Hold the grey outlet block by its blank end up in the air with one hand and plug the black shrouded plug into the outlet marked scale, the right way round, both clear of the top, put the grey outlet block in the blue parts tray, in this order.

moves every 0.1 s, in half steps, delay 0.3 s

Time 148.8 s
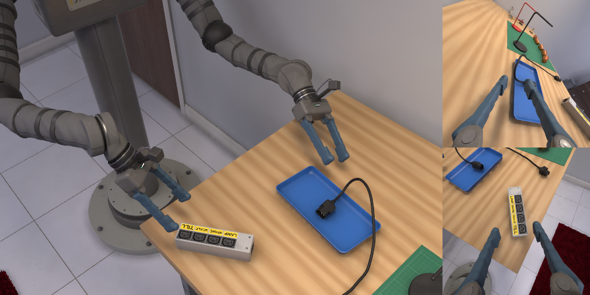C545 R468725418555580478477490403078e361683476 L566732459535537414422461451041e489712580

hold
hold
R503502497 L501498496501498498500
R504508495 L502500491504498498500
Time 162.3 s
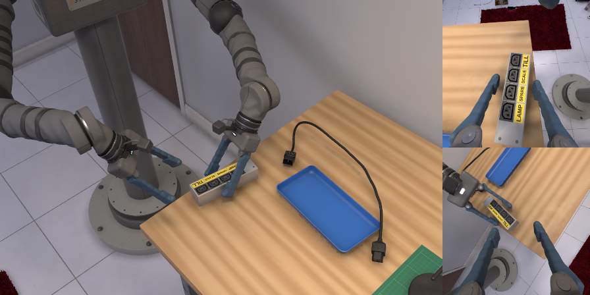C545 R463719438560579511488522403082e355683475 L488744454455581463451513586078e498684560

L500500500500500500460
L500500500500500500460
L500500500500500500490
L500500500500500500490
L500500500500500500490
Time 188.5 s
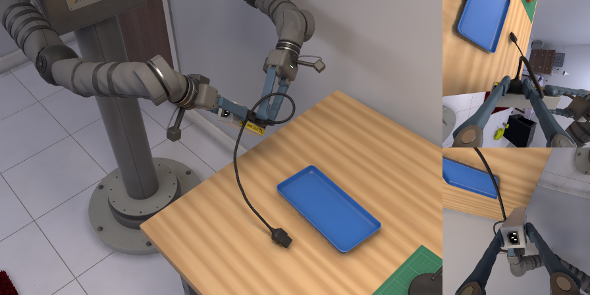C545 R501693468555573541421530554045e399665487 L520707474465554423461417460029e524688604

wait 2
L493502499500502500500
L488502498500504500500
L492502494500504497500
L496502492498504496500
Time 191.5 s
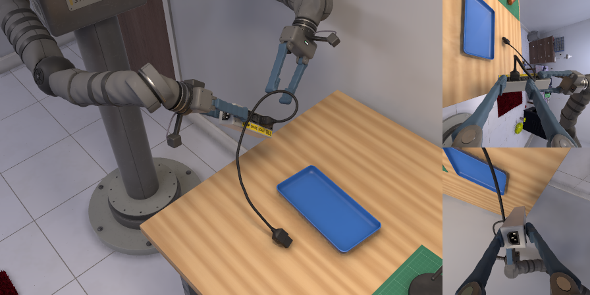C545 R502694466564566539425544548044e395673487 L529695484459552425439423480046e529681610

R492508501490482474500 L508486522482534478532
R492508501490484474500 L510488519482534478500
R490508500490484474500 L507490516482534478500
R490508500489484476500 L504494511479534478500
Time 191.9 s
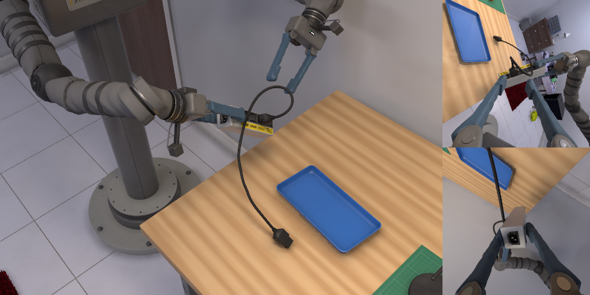C545 R501695466568559543427557537044e392677487 L531692490450550429427432503046e530678611

R490508500489484473500 L501496508479534478500
R492506501489486473500 L501500506479532478500
R492508501489486473500 L501500506478532480500
R490508500487486471500 L499504502476532478500
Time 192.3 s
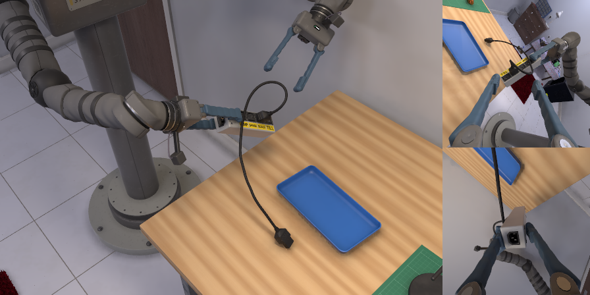C545 R499697466572551546434570526044e389682487 L532690493443550434421445526078e531674608

R490510500486486470500 L497506500476532478500
R490510500487486469500 L495508496476532478500
R490508500485486467500 L495510496476532478500
R490510500485488467500 L495514491475530480500
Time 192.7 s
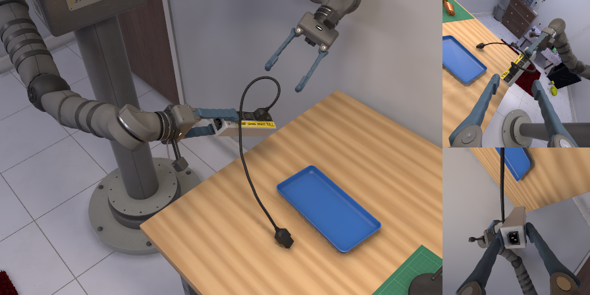C545 R497699466576542549445582514044e386686488 L532690493437549440422460549078e531672604

R488510498484488466500 L492518488475530480500
R487510500484488466500 L485524483475530480500
R487510500484490466500 L482528478475528480500
R489508501485492467500 L476534473477524484500
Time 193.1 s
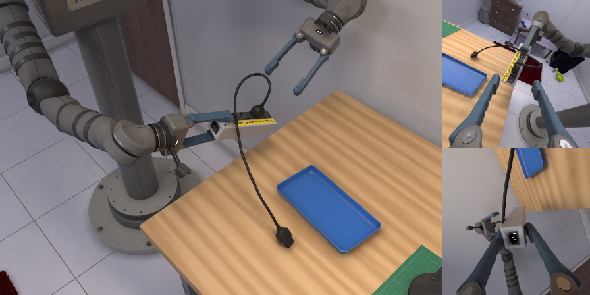C545 R496701466579532552462592502044e384690489 L531692492432548445430479568078e530670598

R492506501489494473500 L473534470480518486500
R494504501492496481500 L472528474488512490500
L477520481
R499498502498498496500 L488512490
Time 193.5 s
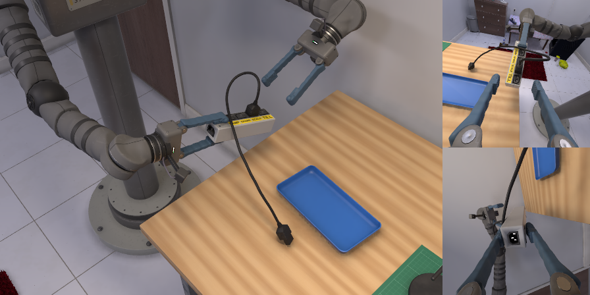C545 R493703466581521554482598490044e382693490 L528698488429548449441498581078e528669591

R500498500
hold
hold
hold
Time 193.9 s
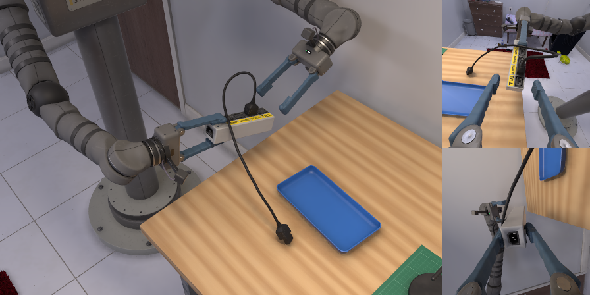C545 R493703466581518555487598487044e382694490 L524701485428549450444503583078e526671588

L496502499
L489506494
L477514487
L468522479
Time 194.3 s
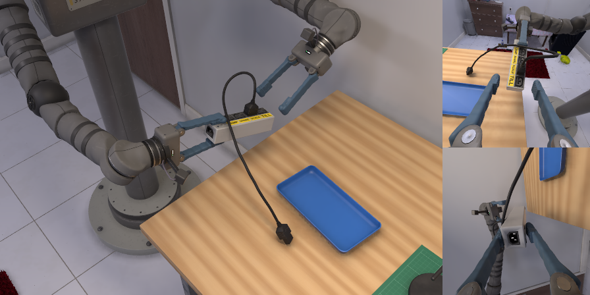C545 R493703466581518555487598487044e382694490 L524701485428549450444503583078e526671588

L459528474
L456530469498500499500
L456530469
L460526473
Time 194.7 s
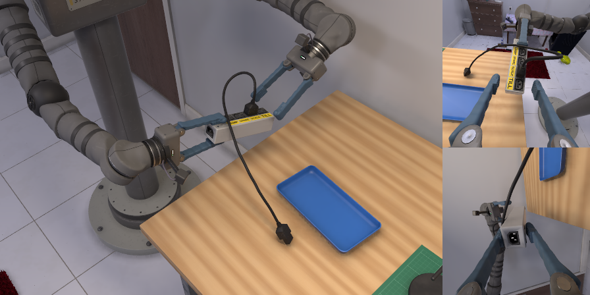C545 R493703466581518555487598487044e382694490 L520704482428549450444503583078e525673587

L471520479
L480514486
hold
hold
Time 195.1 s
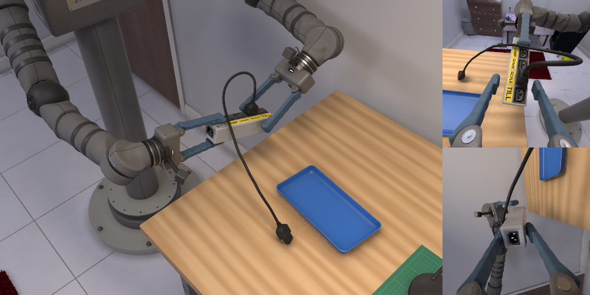C545 R493703466581518555487598487044e382694490 L512709477429549450444504583078e522677585

hold
L500500500500500500460
L500500500500500500460
L498500499500500500460
hold
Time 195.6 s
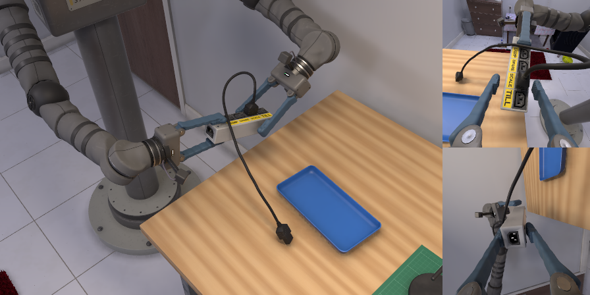C545 R493703466581518555487598487044e382694490 L510711476429549450444504583078e521678584

L500500500500500500460
L500500500500500500460
L500500500500500500490
L500500500500500500490
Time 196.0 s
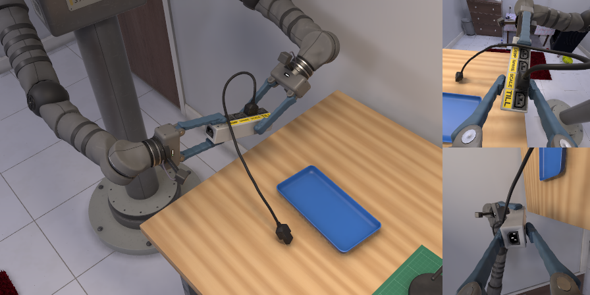C545 R493703466581518555487598487044e382694490 L510711476429549450444504583050e521678584

L500500500500500500490
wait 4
R500500500500500500540
R500500500500500500540
R500500500500500500540
R500500500501500498540
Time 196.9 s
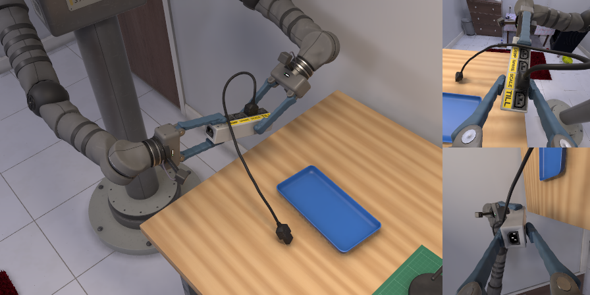C545 R493703466581518555487598487044e382694490 L510711476429549450444504583049e521678584

R499500502501500498527
hold
R500500500
hold
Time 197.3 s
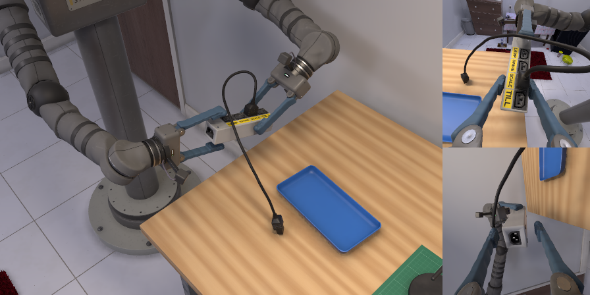C545 R493703466581518555488598487089e382693490 L510711476429549450444504583049e521678584

R495500496 L502498501
R488498493 L506500505
R471494482e487504494 L515502507503496500500
R454490471 L528508507508492496500
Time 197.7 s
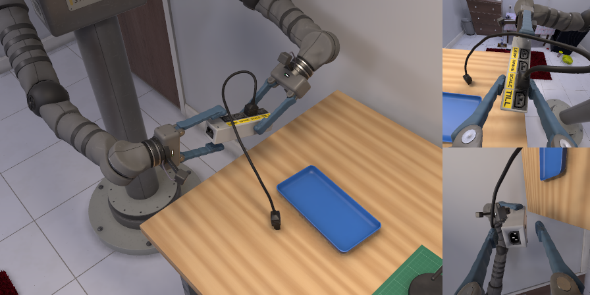C545 R493703466581517555488598487090e382694490 L510711476429549450444504583049e521678584

R442486463 L536512503515484494500
R442486463 L542512498520478491500
R448488468 L543514494524470489500
R458490476 L543512488526466487500e506490505
